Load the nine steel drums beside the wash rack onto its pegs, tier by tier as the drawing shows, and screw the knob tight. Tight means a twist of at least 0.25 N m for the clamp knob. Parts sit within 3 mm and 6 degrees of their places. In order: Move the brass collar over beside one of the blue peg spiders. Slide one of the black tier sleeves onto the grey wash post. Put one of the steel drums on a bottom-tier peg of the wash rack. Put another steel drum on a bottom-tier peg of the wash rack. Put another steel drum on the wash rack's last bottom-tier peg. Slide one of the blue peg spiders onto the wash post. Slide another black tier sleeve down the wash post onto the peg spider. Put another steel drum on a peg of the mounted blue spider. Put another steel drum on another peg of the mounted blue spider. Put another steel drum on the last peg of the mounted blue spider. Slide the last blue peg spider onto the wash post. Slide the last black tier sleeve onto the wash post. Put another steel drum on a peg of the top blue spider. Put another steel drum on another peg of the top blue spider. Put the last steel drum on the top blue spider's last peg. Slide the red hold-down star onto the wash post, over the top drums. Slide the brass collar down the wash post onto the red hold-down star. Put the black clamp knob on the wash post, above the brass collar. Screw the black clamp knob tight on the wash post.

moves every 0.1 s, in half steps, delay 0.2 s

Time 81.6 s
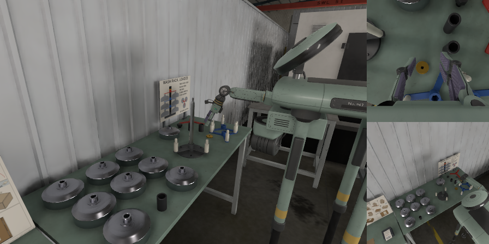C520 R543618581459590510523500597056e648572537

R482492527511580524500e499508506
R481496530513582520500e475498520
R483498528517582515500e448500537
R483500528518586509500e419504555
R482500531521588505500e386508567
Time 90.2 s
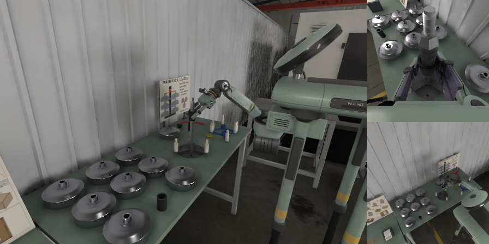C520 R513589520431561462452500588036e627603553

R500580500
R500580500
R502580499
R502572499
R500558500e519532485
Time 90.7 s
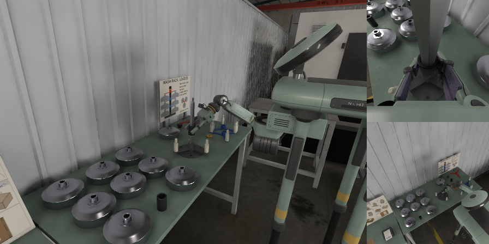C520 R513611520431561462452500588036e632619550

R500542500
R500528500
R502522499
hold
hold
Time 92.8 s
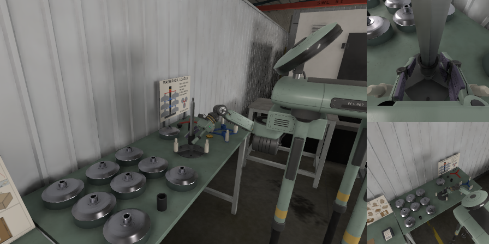C520 R513624520430561463452499588056e636628546

R552454530501500497492
R544446543505504489500
R524446554510506476500
R497446567518510459500e449368546
R478440582524516446500
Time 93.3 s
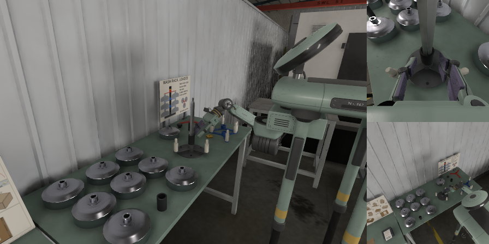C520 R522614527432564465454499589049e641622545

R467434594527520436500
R466432596527520433500
R467432590524520436500
R472440577521518445500
R480456557515514458500
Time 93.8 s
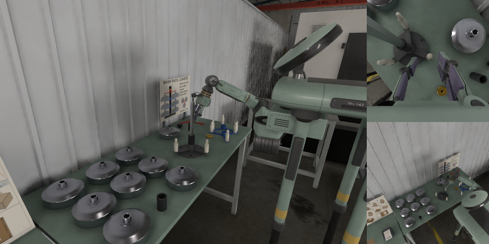C520 R518599549468594487466502594048e619580553

R489472537511508473500
R495488518507504486500
R498496508504502495500
hold
hold
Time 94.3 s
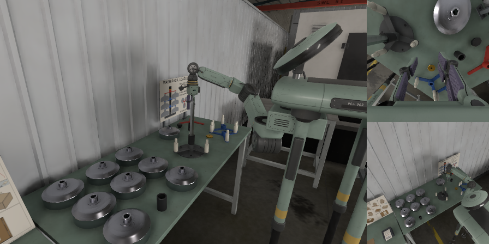C520 R513588561500600499476501597048e596561548

R500502500
B500501500
B500504500
B500508500
B500512500
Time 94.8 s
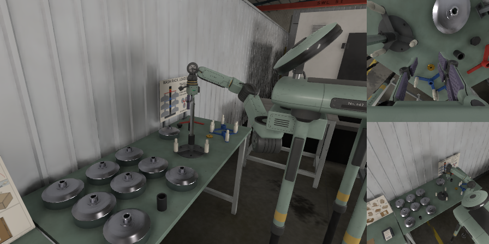C520 R513588562500600500476500597048e596560548

B500516500
B500519500
B500523500
B500526500
B500530500
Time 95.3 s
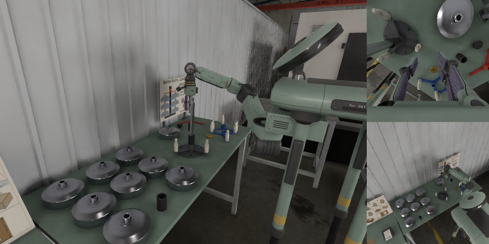C520 R509588555500600500476500597048e592560542

B500532501
B500535501
B500537500
B500539500
B500541500
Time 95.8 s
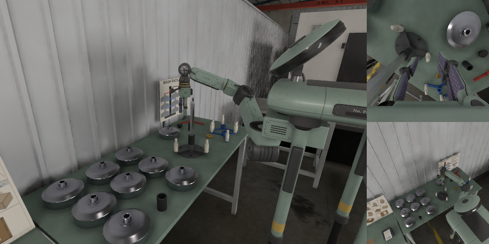C520 R500588540500600500476500597048e584560529

B500543500
B500543500
B500545501
B499545501
B499545500
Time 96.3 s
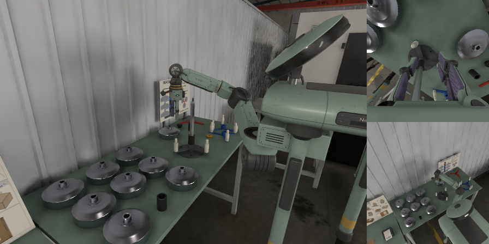C520 R489588521500600500476500597048e573560510

B500546500
B500545500
B500544501
B500543500
B500542500
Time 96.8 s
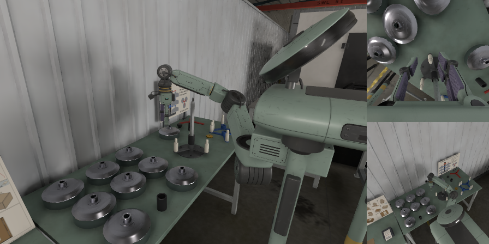C520 R477588502500600500476500597048e560560489

B500540500
B500538501
B500536501
B500533500
B500531500
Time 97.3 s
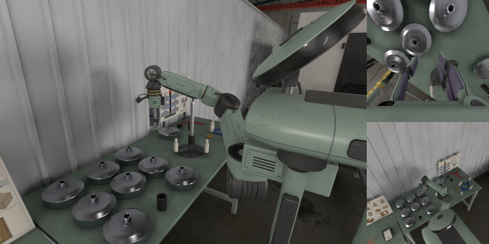C520 R466588483500600500476500597048e548560470

R500500500 B500528500
B500526500
B500522500
B500518500
B500514500
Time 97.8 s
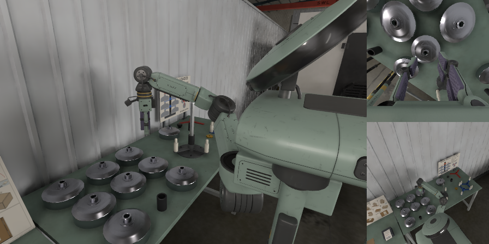C520 R457588468500600500476500597048e540560456

B500511500
B500507500
hold
hold
hold
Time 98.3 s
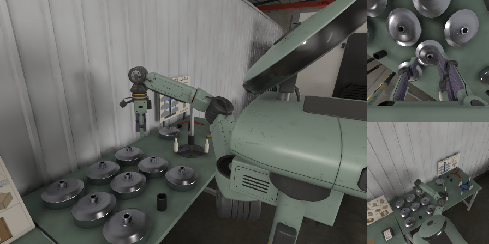C520 R453588463500600500476500597048e536560450

hold
hold
R492506510
R483516521
R466530542
R451542560
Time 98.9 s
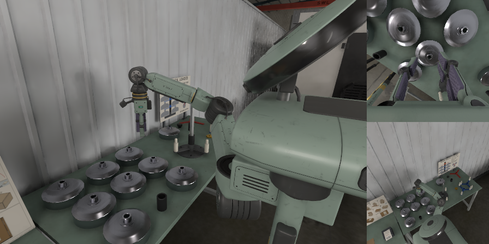C520 R453589464500600500476500597048e536561450

R438552576
R431556583
R428558587
R437556579504502502500
R452554561504502502500
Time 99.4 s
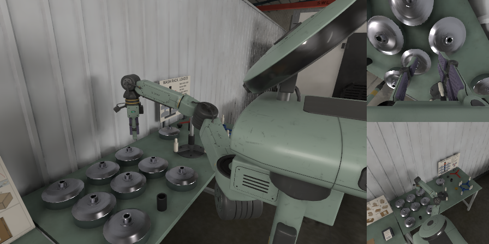C520 R440600480501600499476501597048e519567451

R466550540
R481542522
R492532510
R498518504
hold
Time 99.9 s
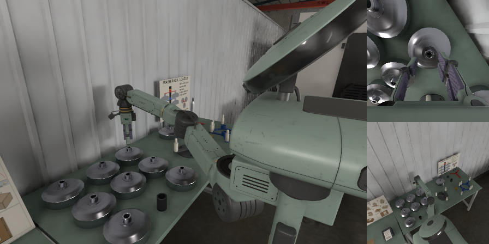C520 R428613493500600499477501597048e502575448

hold
hold
hold
R500510500
R502520499
R503534501
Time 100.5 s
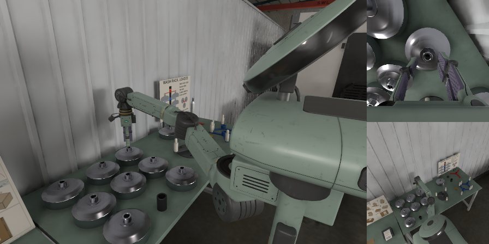C520 R428616494500600500477500597048e503576448

R503540501
R500536500
R500526500
R500512500
R500504500
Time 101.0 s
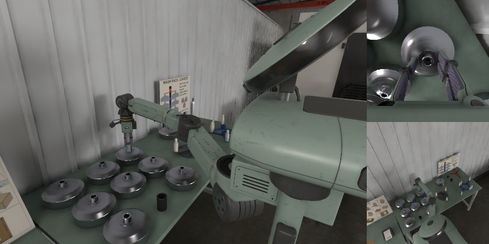C520 R428625494500600500477500597048e506580451

hold
R500500500500500500467
hold
hold
hold
hold
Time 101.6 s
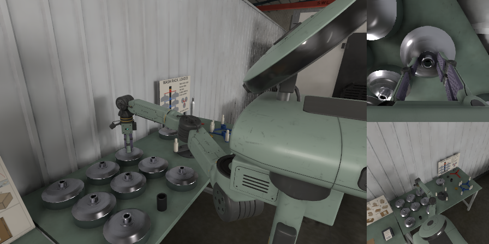C520 R429626494500600500477500597040e506581451

hold
hold
hold
R500500500500492500500
R500500500500478500500
